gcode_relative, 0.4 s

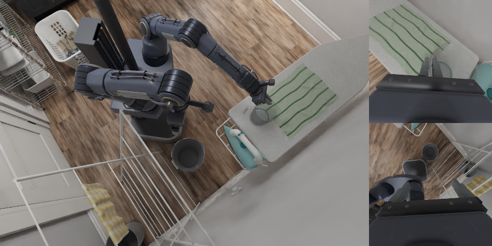R 290 -339 1344, 0 0 -100, 0 -100 0, 110. L 714 -91 1010, 75 -12 -65, -10 -99 7, 8. Camera 346 -544 2011, -5 26 -96, 99 15 -1

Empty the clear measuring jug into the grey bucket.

T1 G91 G1 X0.1 Y0.1 Z0.0
T2 G91 G1 X0.0 Y-0.3 Z0.1 A0.0 B0.0 C0.0 S39.5
